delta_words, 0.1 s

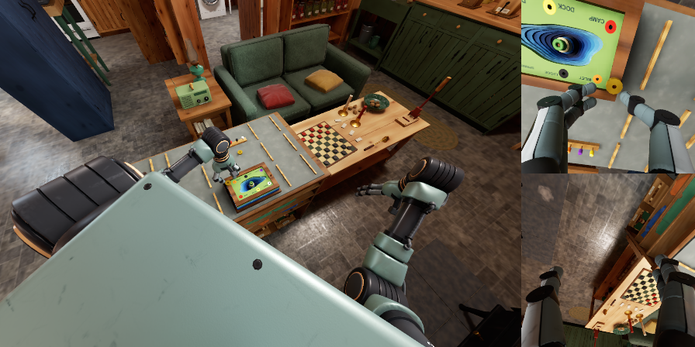R 427 580 243, 8 99 13, -85 0 53, 126, tips 0 -75 146, 12 74 147, -12 74 147. L -143 654 385, 0 100 0, -79 0 -61, 33, tips 0 26 145, 12 -25 147, -12 -24 146. Base. Head 32 58. Camera 757, 0 85 53, 100 0 0

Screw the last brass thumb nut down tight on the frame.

R right 0 tipaway 0t500500500i500500500m500500500 L right 5 up 1 away 32 tipaway 0 open 1t500500500i500500500m500500500 B500500500
